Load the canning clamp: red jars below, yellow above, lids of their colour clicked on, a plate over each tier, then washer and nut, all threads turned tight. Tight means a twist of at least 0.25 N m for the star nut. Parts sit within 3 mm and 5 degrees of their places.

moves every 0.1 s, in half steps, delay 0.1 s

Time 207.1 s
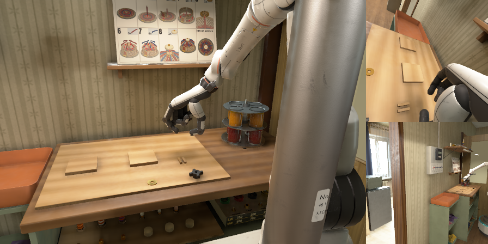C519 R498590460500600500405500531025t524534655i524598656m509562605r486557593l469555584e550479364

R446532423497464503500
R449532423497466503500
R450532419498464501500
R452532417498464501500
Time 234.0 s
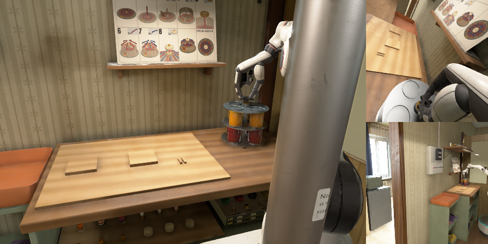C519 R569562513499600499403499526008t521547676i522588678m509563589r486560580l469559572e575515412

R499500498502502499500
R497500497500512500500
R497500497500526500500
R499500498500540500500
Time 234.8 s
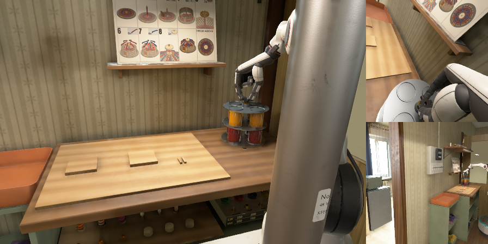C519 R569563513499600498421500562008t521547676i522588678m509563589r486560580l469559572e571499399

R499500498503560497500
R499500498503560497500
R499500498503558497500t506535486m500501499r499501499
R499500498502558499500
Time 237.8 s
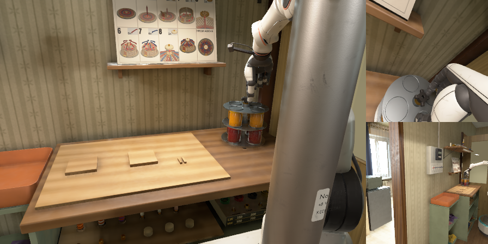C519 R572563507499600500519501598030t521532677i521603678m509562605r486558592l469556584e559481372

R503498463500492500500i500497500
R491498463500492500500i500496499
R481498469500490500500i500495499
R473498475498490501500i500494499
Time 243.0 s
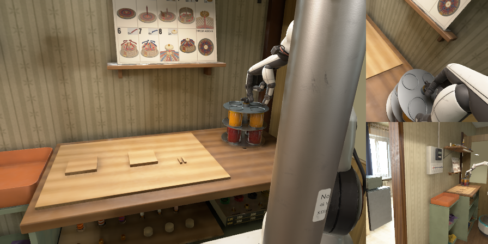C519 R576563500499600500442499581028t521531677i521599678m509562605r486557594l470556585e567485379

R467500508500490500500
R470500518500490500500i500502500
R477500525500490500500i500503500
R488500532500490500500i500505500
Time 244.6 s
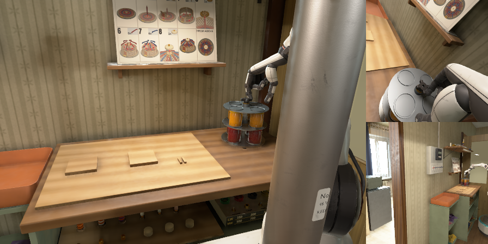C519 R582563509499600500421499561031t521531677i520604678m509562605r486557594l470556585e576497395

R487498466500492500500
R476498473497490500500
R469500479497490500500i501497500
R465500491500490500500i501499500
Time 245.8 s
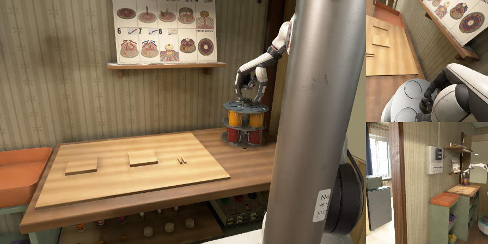C519 R570563511499600499410499544027t522532677i523597678m509562605r486557594l470556585e573504403

R505498509i497509501
R505498503i497508501
hold
Rt500499500i497506500
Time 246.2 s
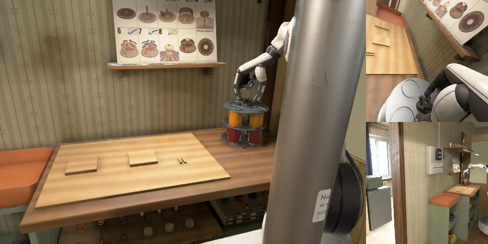C519 R570563512499600499409499543030t522532677i522604679m509562605r486557594l470556585e574505404

R503498500500498500500t500498500i498503499
R499498498500492500500i499501499
R494498500500484500500t500498500
R492500499500478500500i501496500
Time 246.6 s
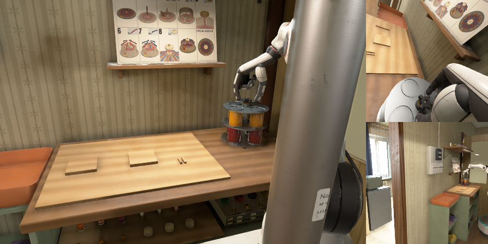C519 R570563513499600500408499539034t521530677i519609678m509562605r486557594l470556585e574508407

R492502499500478500500i502495500
R494500500500484500500
R496498498500492500500
hold
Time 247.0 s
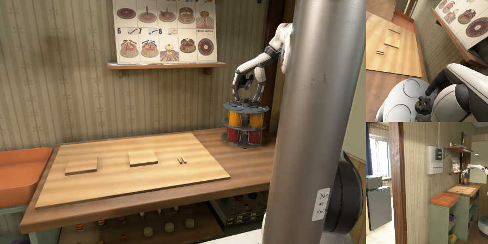C519 R569564514499600500403499526033t522529677i521604678m509562605r486557594l470556585e575514412

hold
hold
Rt500504500i500496500
Rt500505500i500495500
Ri500495500
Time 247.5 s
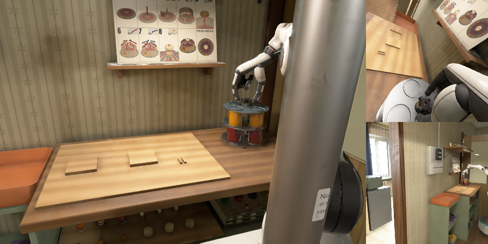C519 R569564513499600500403499525030t522531677i522602678m509562605r486557594l470556585e575514412

Rt500504500i500495500
Rt500504500i500495500
Rt500504500i500495500
Rt500499500i500495500
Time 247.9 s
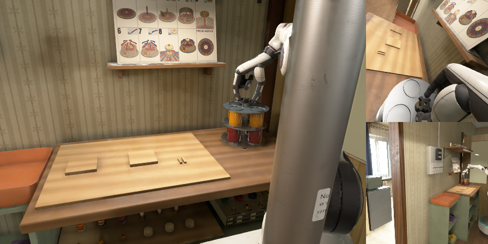C519 R569564513499600500403499525023t522535677i522596678m509562605r486557594l470556585e575514412

Ri500495500
Ri500494500
Ri500494500
Ri500493500
Ri500492499
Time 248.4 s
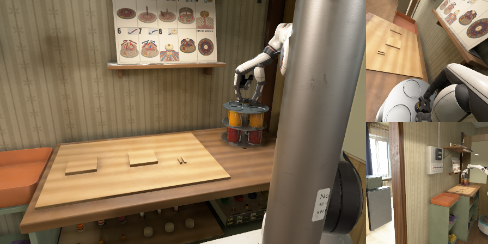C519 R569563513499600500403499525022t521533677i522591679m509562605r486557594l470556585e575514412

Ri501491499
R502500499500500500500i501490499
hold
Rt501512498i502487496m500500499r500500499l500500499
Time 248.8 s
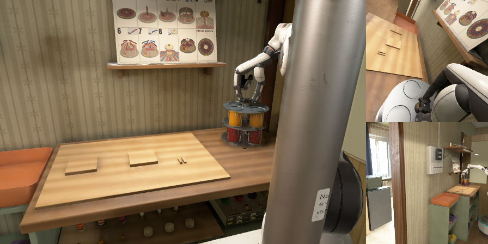C519 R568563513499600500403499525021t521532677i522587680m509562605r486557594l470556585e575514412

Rt502526494i504475490m500500496r500501496l500500497
Rt503539488i506463483m500499495r500500496l501500496
R503498497500504500500t504539487i506461482m500500495r500500496l501501496
R505498496500516500500t508532489i506461482m500500495r500500496l501501496
R503496495500532500500m500500496r500501496l501501497
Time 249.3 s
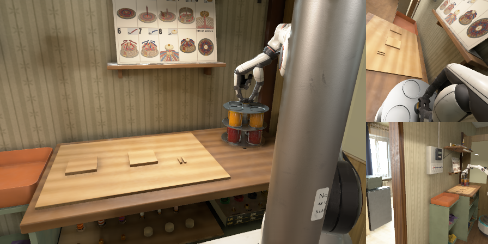C519 R568564514499600500403499526009t517543675i525584679m509562600r486557589l470556581e575514412

R503496495500548497500i505461483m500500496r500501496l501501497
R505496496500560497500m500500496r500501496l500501497
R505496496502564499500
R505498496503566497500t511532489m500500496r499501496l500501497
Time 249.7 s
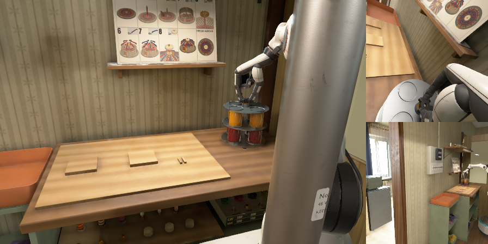C519 R568564514498600498420500559009t514543675i523584679m509562594r486558584l470558576e571498398

R505498493503566497500
R505498493503566497500m500501497r499502498l500501498
R505498493502564499500
R505498493500564497500t513531489m500502498r500502499l500501499
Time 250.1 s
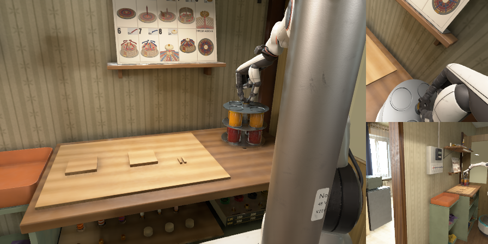C519 R568564514498600499456500590009t514543675i523584679m509563590r486559581l469559573e565488385

R503498495500560497500
R502498493500558497500
R502498493500554497500
R501498492499554496500
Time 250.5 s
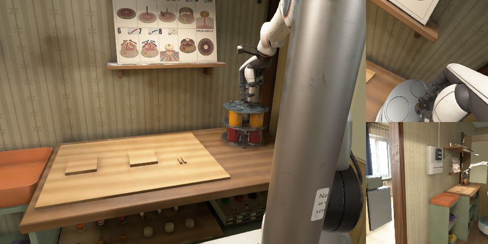C519 R568564514497600500497500600010t515543675i523585679m509564589r486561580l469560572e560484379

R501498492497556497500
R501498492499558498500
R501498492499560498500
R501498492497564497500
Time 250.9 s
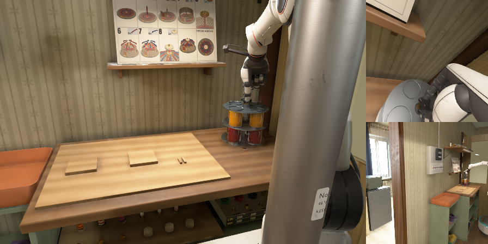C519 R569564514498600501537500593010t514544675i523585679m509564589r486561580l469560572e557484379

R499498493497562497500
R499498493496552498500
R499498493497538500500
Rt514531490r500501499
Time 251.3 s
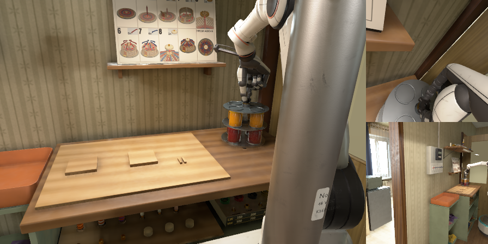C519 R569565514498600501569501572010t513543674i523584679m509564589r486561580l469560572e554486383

Rt517534489i507458481
hold
R498498491497506500500
hold
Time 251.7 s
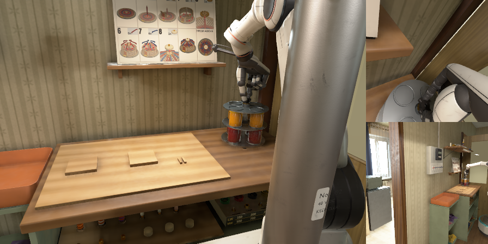C519 R569564514499600501572500570010t512543675i524584679m509564589r486561579l469560572e553487384

hold
Rt512523494i503472490
Rt503505499i501493498
Rt500499500i500501500
Rt501498500
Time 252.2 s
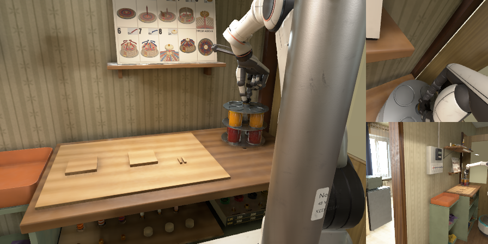C519 R568564514499600501572500569011t511543675i524586680m509564589r486561579l469560572e553487384

Rt501497500i499500499
Rt502497500i500500499
Rt504493501i498506499m500500503r500499502l500499502
Rt509486502i498513498m500498509r500495505l501497507
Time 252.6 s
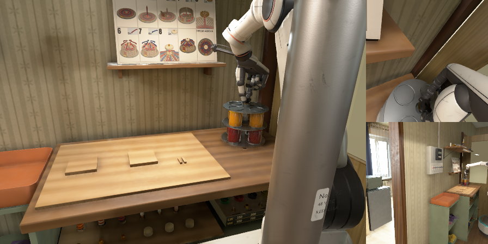C519 R568564514499600500573501568017t512539675i524589679m509564590r486561580l469560573e553487384

Rt511482501i497518497m500499506r500499507l500498505
Rt507490501i497517498m499498509r500499505l501498507
Rt502499500i498511498m499499508r500500503l501499506
Rt500505501i500499501m500499507r500500503l501498504
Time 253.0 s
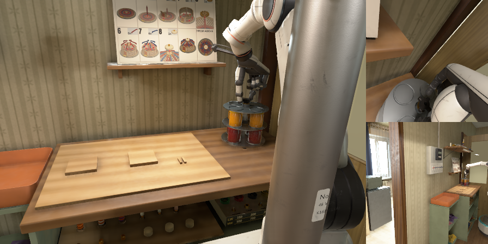C519 R569564513499600500573501568040t522524676i520609676m509562601r486558587l469556581e553487384

Rt500506500i501494501m500500504r500500503l501500502
Ri501493502r500500503l501500502
Rr500500503
Rr500500503
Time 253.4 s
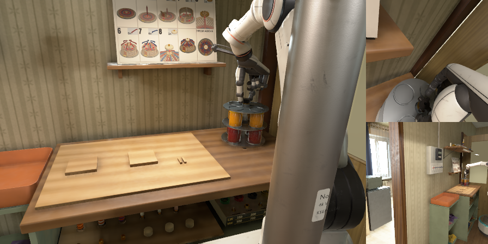C519 R569564513499600500573501568031t522530676i521603678m509561605r486558591l470556584e553487385

R500496497r500499502
R500490497r500499502
R500482497
R502472496500498500500
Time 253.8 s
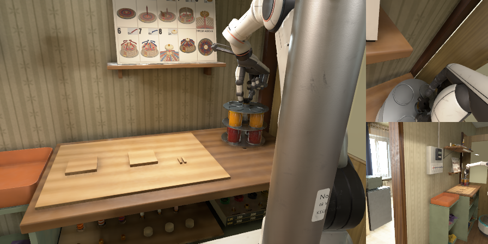C519 R568563513499600500573501568031t522530676i522603678m509561605r486557594l470556585e553487384

R504462489500494500500
R509456471500488500500
R512458453500480500500
R519462436500472500500
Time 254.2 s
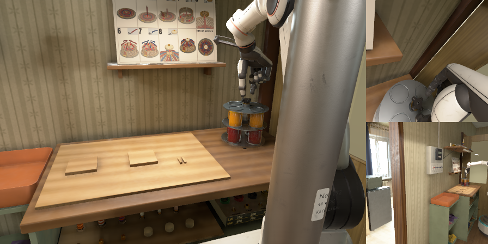C519 R570555508499600500567501575031t522530676i522603678m509561605r486557594l470556585e554483376

R522468428500468500500
R522472428500468500500
R519474436498472501500
R515480453498480501500
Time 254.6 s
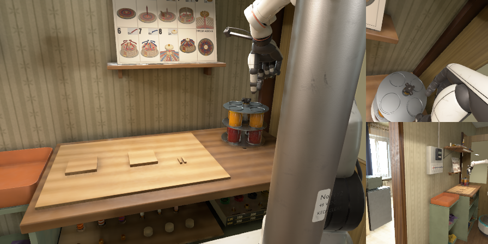C519 R574549493499600500548500588031t522530676i522603678m509561605r486557594l470556585e556478359

R508486469498486501500
R502494485
hold
hold
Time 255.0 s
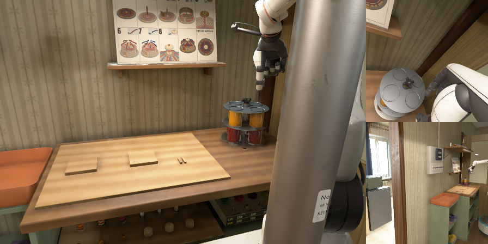C519 R575547489499600500542501591031t522530676i522603678m509561605r486557594l470556585e556477355

hold
hold
hold
R502500499
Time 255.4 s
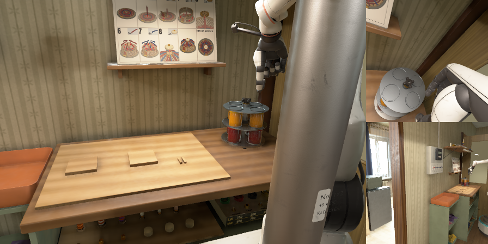C519 R575547489499600499542501591031t522530676i522603678m509561605r486557594l470556585e556477355

hold
hold
R502498499
hold
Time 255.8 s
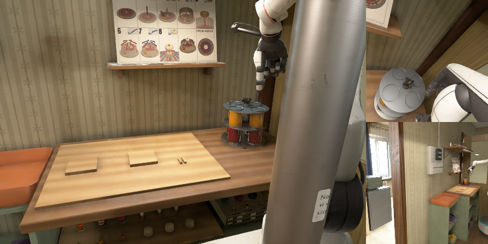C519 R575547489499600499542501591031t522530676i522603678m509561605r486557594l470556585e556477355

done
